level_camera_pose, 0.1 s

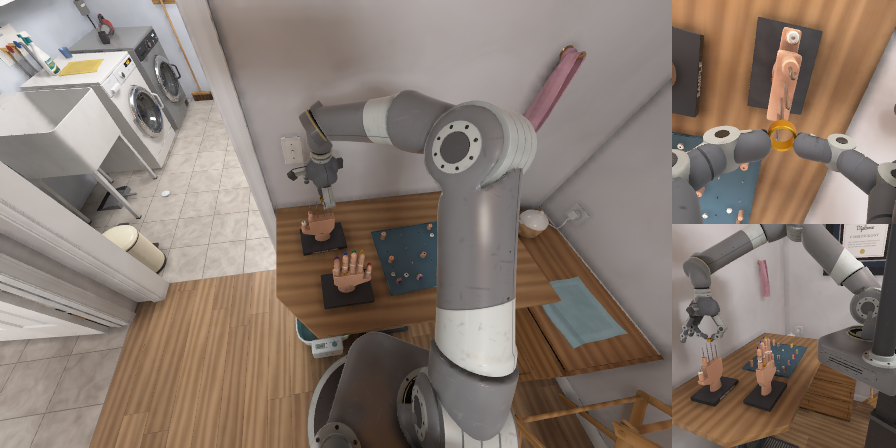R -43 621 560, -1 100 2, -34 -2 94, 17, tips 0 -23 158, 30 101 173, 0 18 160, -30 111 168. Base. Head 20 54. Camera 879, 0 81 59, 100 0 0
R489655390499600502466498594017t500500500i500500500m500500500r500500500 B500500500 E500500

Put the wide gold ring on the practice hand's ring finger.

R489660390499600502466498594003t500503499m500495498r500501500
